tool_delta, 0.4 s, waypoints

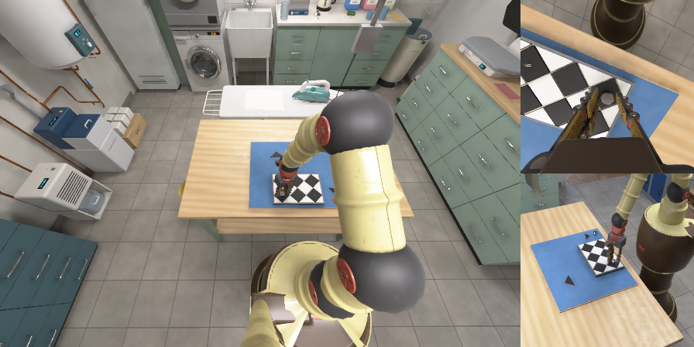R 116 861 401, 0 100 0, -91 0 -42, 37. Base. Camera 1809, 0 86 51, 100 0 0

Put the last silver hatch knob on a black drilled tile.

R500500486500500499504 B500500500
